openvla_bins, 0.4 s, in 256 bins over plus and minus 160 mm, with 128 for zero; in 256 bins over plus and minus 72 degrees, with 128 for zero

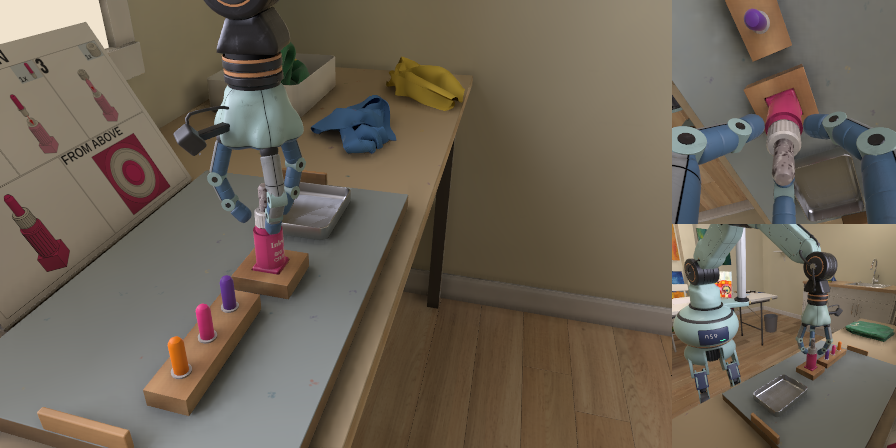R -81 -15 635, 2 87 49, -37 -45 81, 36, tips 0 -26 147, 23 13 147, -23 13 147. Base. Camera 417, -2 -87 -50

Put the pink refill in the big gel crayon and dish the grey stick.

128 128 128 128 126 127 35 128 133 128 123 125 128 133 125 128 128 128 128
